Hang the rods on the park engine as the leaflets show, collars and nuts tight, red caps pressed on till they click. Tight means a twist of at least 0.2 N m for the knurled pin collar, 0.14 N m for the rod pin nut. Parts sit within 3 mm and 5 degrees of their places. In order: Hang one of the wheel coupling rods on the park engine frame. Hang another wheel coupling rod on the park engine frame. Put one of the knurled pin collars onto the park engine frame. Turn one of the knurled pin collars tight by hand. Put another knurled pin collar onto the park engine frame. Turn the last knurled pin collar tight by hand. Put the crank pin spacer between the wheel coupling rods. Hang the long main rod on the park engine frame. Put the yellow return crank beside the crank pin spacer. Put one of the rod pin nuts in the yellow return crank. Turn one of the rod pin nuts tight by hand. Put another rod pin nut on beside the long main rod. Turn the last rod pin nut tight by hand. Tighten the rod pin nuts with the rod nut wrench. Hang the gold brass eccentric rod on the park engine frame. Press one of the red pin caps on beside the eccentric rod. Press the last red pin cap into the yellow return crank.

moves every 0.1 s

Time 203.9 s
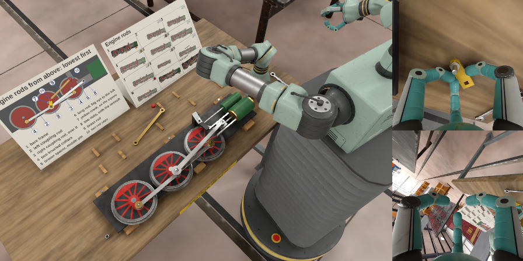C557 R636714533431557544457516411034t500475633i522513633m479512633e744676487 L564767470500600496484504599016t500524632i508490628m494489627e512682432

hold
Lt500484489i497513493m500513496
hold
hold
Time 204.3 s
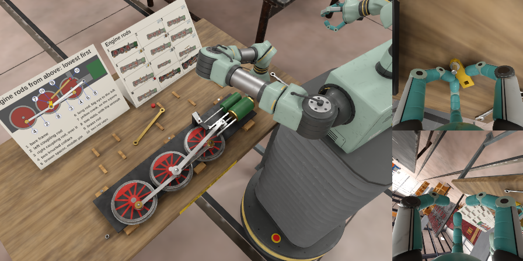C557 R636714533431558543457516411034t500475633i522513633m479512633e744676487 L564767470500600496484504599016t500524632i507490629m494490628e512682432

L500496499t500483489i498513494m498513497
L500493499
L500487499
L500481499t500483488i499514495m497513498
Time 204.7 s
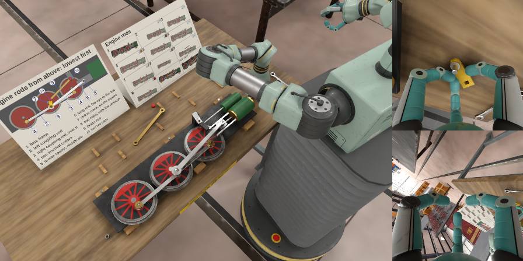C557 R636714534431558543457516411034t500475633i522513633m479512633e744676487 L564766470501600496484504599016t500524633i507491629m494490628e512681432

L499472498
L498464497i500514495m496514498
L496455494500502500500
L492449490500504500500t500482487i501514495m495514498
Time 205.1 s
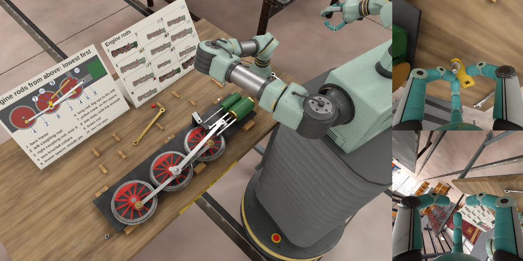C557 R636714533431557543457516411034t500475633i522513633m479512633e744676487 L564756469500600496484504599016t500525633i508492629m493491629e511674431

L487446484500506499500
L483446479500508499500
L478450473500510499500m494513498
L474454469500512500500
